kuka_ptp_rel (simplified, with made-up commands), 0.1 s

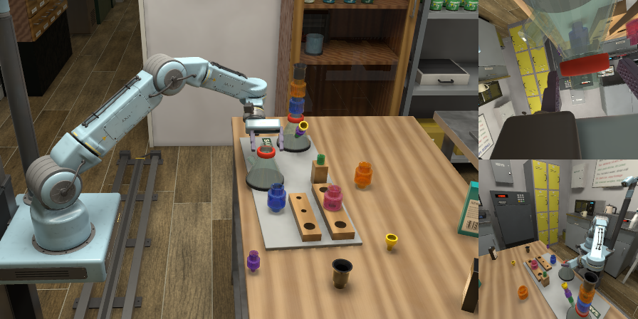R joints -35 52 -4 66 -81 119 -88, 599 201 128, -1 -82 -58, 100 -2 2, 72. Torso joints 483. Base. Camera 467 -1154 869, 5 86 -50, 100 -5 2

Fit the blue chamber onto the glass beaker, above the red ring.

PTP_REL {A1 -1.07, A2 0.52, A3 -0.90, A4 -2.16, A5 -0.46, A6 2.14, A7 -2.21}
